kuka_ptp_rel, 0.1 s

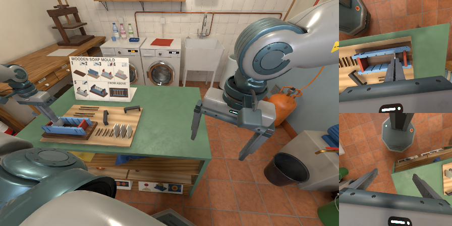R joints 127 14 -100 126 -59 70 -76, 362 12 1118, 0 0 -100, 0 100 0, 128. L joints 34 119 -71 94 115 -58 -3, 227 793 952, 0 0 -100, -41 91 0, 3. Torso joints 709. Camera 125 42 1438, 63 34 -70, 47 -88 0

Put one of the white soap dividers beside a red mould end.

L: PTP_REL {A1 0.01, A2 -0.14, A3 -0.13, A4 -0.10, A5 -0.05, A6 0.12, A7 -0.02}
L: GRIP(0.0)
